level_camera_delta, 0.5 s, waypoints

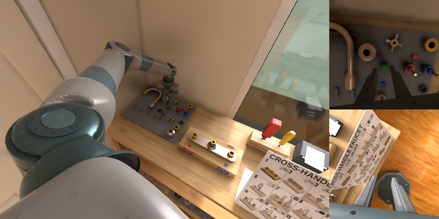R 487 407 -5, 0 100 0, -21 0 -98, 40. L 22 748 727, 0 100 1, 95 0 -31, 33. Base. Head 47 48. Camera 814, 0 75 67, 100 0 0

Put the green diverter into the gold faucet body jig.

R500500500 L502526499499500500500 B500500500
